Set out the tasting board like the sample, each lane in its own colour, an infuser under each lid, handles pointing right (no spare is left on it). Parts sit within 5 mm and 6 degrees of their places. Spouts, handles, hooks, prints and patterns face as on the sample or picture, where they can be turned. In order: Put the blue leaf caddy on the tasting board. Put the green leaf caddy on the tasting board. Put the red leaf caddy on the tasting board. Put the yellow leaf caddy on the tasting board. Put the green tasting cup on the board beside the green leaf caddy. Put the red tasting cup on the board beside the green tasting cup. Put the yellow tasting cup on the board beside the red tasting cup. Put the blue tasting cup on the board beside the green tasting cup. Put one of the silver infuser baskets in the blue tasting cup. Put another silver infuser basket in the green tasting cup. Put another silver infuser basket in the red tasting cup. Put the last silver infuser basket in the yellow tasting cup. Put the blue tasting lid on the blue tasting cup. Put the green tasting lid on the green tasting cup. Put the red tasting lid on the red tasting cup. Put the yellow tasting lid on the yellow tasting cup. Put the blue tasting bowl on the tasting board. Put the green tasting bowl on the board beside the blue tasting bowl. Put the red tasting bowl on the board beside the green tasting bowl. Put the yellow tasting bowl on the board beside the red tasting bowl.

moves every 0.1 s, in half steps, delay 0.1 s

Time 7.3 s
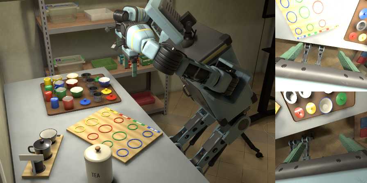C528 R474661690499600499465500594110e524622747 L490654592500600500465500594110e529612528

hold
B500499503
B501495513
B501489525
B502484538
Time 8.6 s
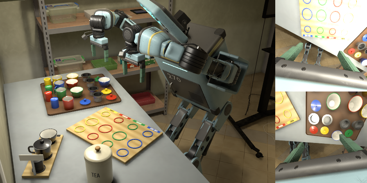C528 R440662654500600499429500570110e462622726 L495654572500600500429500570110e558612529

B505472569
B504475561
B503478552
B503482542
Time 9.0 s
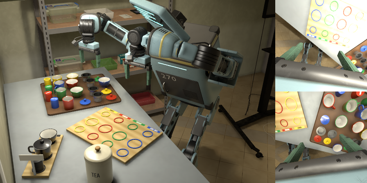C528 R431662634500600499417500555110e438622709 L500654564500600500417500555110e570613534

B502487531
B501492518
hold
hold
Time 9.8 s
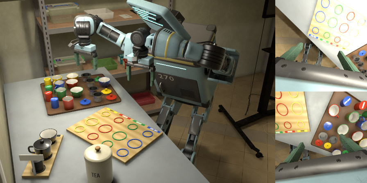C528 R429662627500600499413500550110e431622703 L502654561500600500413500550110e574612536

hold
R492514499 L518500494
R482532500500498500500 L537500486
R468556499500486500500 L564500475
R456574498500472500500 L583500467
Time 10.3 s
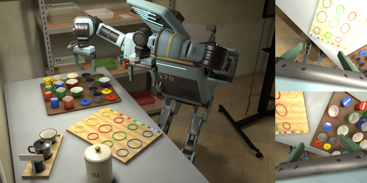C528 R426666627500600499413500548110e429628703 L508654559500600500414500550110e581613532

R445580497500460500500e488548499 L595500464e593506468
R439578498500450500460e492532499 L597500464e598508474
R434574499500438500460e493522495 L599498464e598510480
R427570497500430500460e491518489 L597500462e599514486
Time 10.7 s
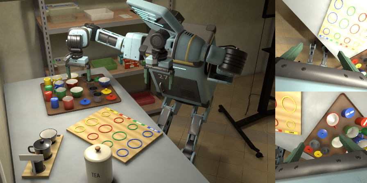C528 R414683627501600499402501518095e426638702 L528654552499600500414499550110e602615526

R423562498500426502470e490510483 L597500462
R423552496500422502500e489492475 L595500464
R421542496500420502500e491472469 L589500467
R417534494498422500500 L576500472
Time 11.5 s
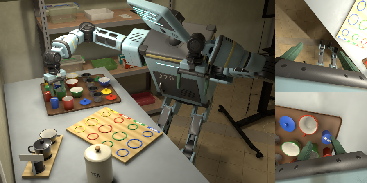C528 R380702626500600501435501424057e422631688 L559654540500600500414500550110e631622526

R486502497
hold
R498500500
hold
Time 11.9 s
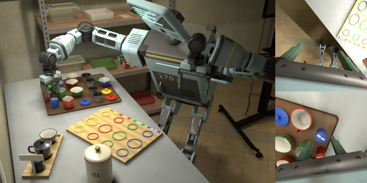C528 R378703626500600500435500424057e422630686 L559654540500600500414500550110e631622526

R500504500500498500500
R500520502498498500500
R500540504
R500550502
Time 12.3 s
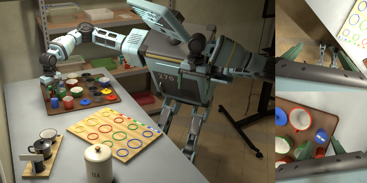C528 R378709626500600499436500423057e421632686 L559654540500600500413500550110e631622526

R500546500
R500534500
R500522500
R500510500
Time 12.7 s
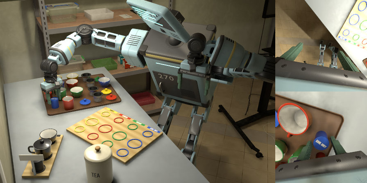C528 R378715626500600499436499423057e421634685 L559654540500600500413500550110e631622526

hold
hold
R500500500498500500481
hold
hold
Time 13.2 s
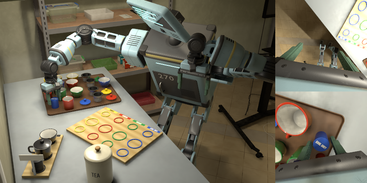C528 R378715626500600499436499423044e421634685 L559654540500600500413500550110e631622526

hold
R500500500502500500492
hold
hold
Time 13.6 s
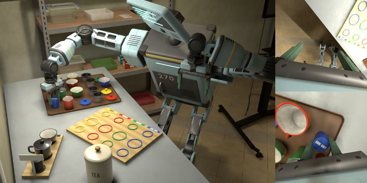C528 R378715626500600499436499423043e421634685 L559654540500600500413500550110e631622526

R500478500500500500490
R502454498
R509424489
R518408480
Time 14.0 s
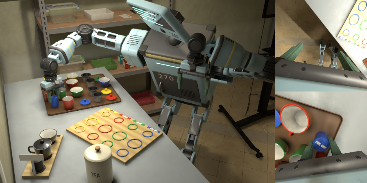C528 R378709626500600499436499423043e422632687 L559654540500600500413500550110e631622526

R538418460500502500500
R556444442500506500500
R569474429500508500500
R577494422500512500500
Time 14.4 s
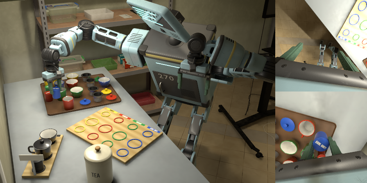C528 R388694616499600499434499425043e423624682 L559654540500600500413500550110e631622526

R580504419500514500500
R580508419500514498500
R580512419500514498500
R578512420500516498500
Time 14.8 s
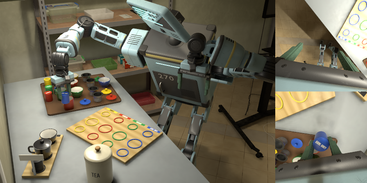C528 R407695596499600500426499433043e424616667 L559654540500600500413500550110e631622526

R578512420500518500500
R578512422500518500500
R580512419498518500500e516498420
R578512420498518498500e509518427
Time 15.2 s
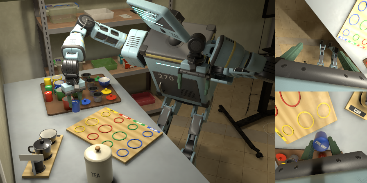C528 R421697580499600500418499442043e427613649 L559654540500600500413500550110e631622526

R576512420500518498500e505534427
R576510420500518500500e505542429
R578512420500518500500e510546425
R575510422498518500500e515548426
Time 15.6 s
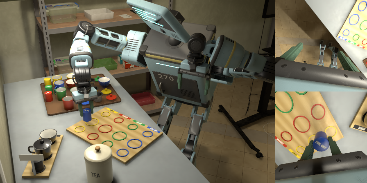C528 R438700563500600500411500454043e429621632 L559654540500600500413500550110e631622526

R554508442498512500500e511544447
R533506467500506500500e501546470
R522502478500504498500e494548484
R524502475498504500500e492570483
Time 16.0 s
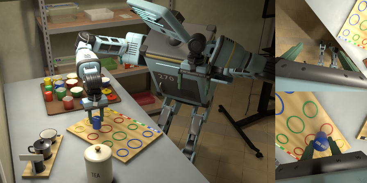C528 R449701552500600500408500461043e430631624 L559654540500600500413500550110e631622526

R524502475498504500500e492594483 Le500500500
R512502483500504500500e495594488
Re498570496
R500500498498502500500
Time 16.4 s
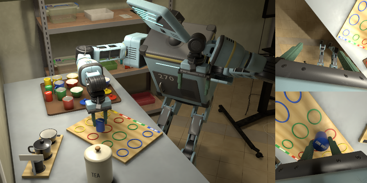C528 R453702548500600500407500464043e429649621 L559654540500600500413500550110e631622526

hold
R502498500500500500500
hold
R500500500
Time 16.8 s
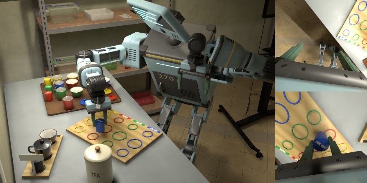C528 R453702548500600500407500464043e429650621 L559654540500600500413500550110e631622526

B500499508
B501498523
B501497540
B502495554
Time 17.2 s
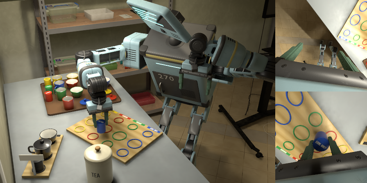C528 R457702543500600500408500460043e430650613 L563654540500600500411500546110e638622531

B502494563
B502494566
B502494564
B502494557
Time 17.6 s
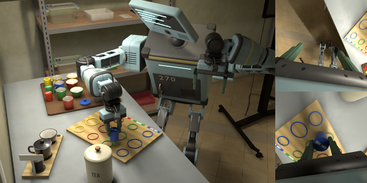C528 R476702525500600500417500444043e437650588 L581654542500600500404500529110e657622548

B502496545
B501497529
B500499512
hold
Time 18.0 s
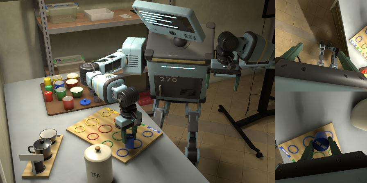C528 R490702516500600500425500434043e442650576 L592654545500600500402500517110e665622557

hold
hold
L500500500
hold
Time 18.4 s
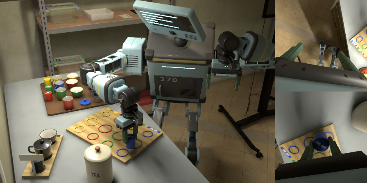C528 R490702516500600500424500434043e442650577 L592654545500600500402500517110e665622557

hold
R490506503500514500500e494492505
R479512506500532500500e487480511
R469514507500552500500e482474516
R467516507500562500500e482482516
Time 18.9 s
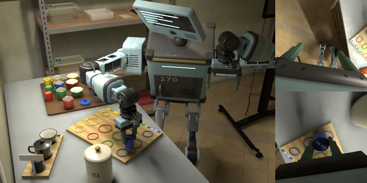C528 R487704516500600499415500448043e440646579 L592654545500600500402500517110e665622557

R473514507502550500500
R479508506500530500500
R488506503500514500500
hold
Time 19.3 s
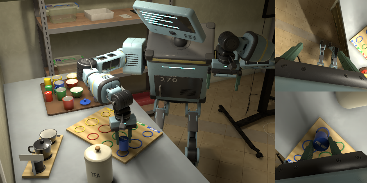C528 R481706518500600500403500477043e437646581 L592654545500600500402500517110e665622557

hold
hold
R498510496
R497522494498500502500
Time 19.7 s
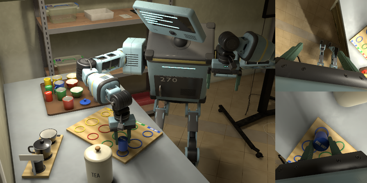C528 R481707518500600500403500478043e437646581 L592654545500600500402500517110e665622557

R498524496
R500518500
R500514500
R500508500
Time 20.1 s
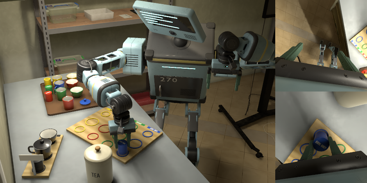C528 R481712517499600499403499478043e438648581 L592654545500600500402500517110e665622557

R500504500
hold
hold
R500500500500500500511
hold
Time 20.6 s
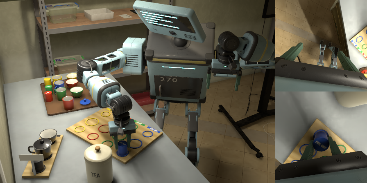C528 R481712517499600499403499478048e438648581 L592654545500600500402500517110e665622557

hold
hold
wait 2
R500480500
R498458502
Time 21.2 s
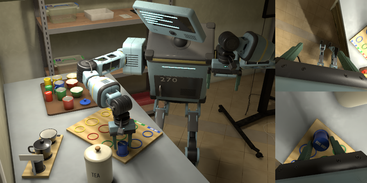C528 R481711517499600499403499478054e438647581 L592654545500600500402500517110e665622557

R495440507
R486432518e482478520
R464446542500498500500e460484542
R443470568500494500503
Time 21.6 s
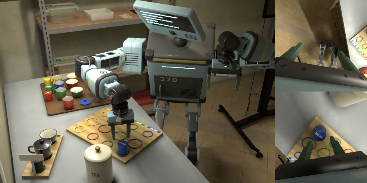C528 R477698522499600499403499477054e433642586 L593654545500600500402500517110e665622557

R432488581502490500500
R432496583502488500500
R430502583502484500500
R430504583500482500500e449514596
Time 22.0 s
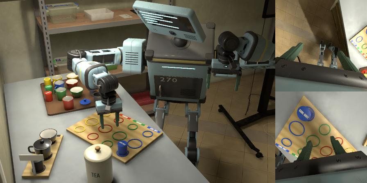C528 R460697542499600499406499466057e420642605 L592654545500600500402500517110e665622557

R430504585500482500500e456520601
R430502585502482500500
R430502583502480500500
R432502581500478500500
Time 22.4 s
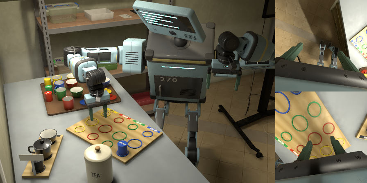C528 R447697558500600499411500455057e412645627 L592654545500600500402500517110e665622557

R430502583500478502500
R430502585502478502500
R430502583502478500500
R432502581502478500500
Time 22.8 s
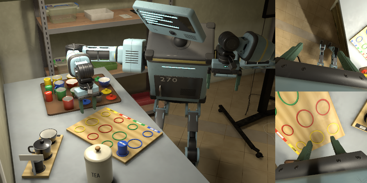C528 R432698577500600499420499441057e411650651 L592654545500600500402500517110e665622557

R432502581500476500500e516522599
R430502583500476502500e524518594
R430502583502476502500e527516588
R430502583502476500500
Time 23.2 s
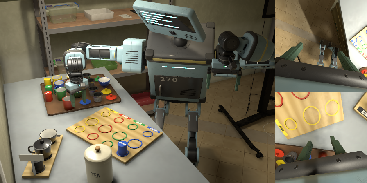C528 R417699595500600499431499427057e416655672 L592654545500600500402500517110e665622557

R430502583502476500500
R430502583500476502500
R430502583500476502500
R428502584502478500500
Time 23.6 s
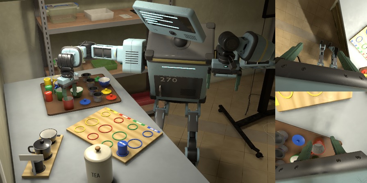C528 R402699614500600499445499416057e424659687 L592654545500600500402500517110e665622557

R428502584502478500500e531504545
R430502581500478502500e528498539
R430502581500478502500
R430502583500480500500
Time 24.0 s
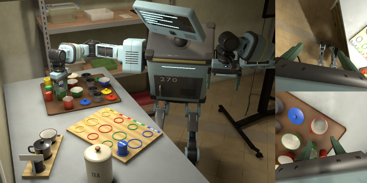C528 R387700632500600499459499409057e430659695 L592654545500600500402500517110e665622557

R430502583502482500500
R430504583502482502500
R430502583500484502500
R430502581500486502500
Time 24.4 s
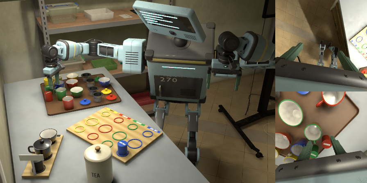C528 R371701653500600499472499404057e432659698 L592654545500600500402500517110e665622557

R435506575500488502500
R442508566502492500500
R458510546
R477510527
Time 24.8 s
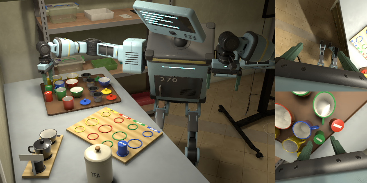C528 R360703665501600500477500403057e430658696 L592654545500600500402500517110e665622557

R489506509500500502500
hold
R500500498
hold
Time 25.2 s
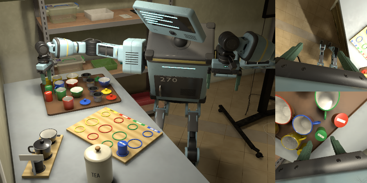C528 R359703666500600500477500403057e430658695 L592654545500600500402500517110e665622557

R502504500
R504524500e502502504
R506544499498498500500e507508507
R504550500
